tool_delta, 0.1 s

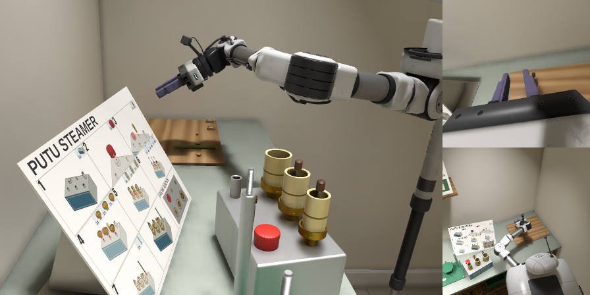R -154 276 1098, -84 52 -14, -17 0 99, 28. Camera 473, 2 37 93, 100 -6 0

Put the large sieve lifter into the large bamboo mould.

R486538532495499502500
